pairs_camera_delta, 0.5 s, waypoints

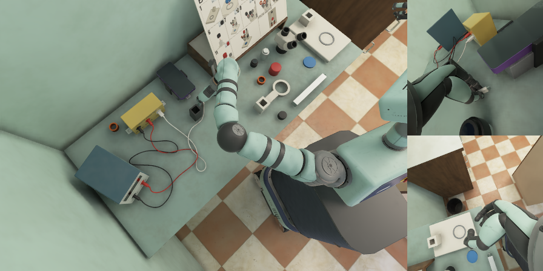R 677 -448 836, -62 -34 71, 70 17 69, 12, tips 14 22 91, 14 56 91, 5 37 62. L -8 -153 1003, -14 15 98, 68 -70 20, 2, tips 12 -31 105, 18 -45 106, 4 -48 104. Base. Camera 940, 1 -26 -96

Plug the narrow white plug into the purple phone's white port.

R: position x=+0 y=+0 z=+0 rotation rx=+0.0 ry=+0.1 rz=+0.0 grip=+1 thumb thumb_x=+0 thumb_y=+0 thumb_z=+0 index index_x=+0 index_y=+0 index_z=+0 middle middle_x=+0 middle_y=+0 middle_z=+0 | L: position x=+0 y=-4 z=-13 rotation rx=+0.3 ry=+0.3 rz=-0.2 grip=-2 thumb thumb_x=+2 thumb_y=-17 thumb_z=-7 index index_x=-1 index_y=+11 index_z=-5 middle middle_x=+0 middle_y=+4 middle_z=-1 | base forward=+0 left=+0 turn_left=+0.0
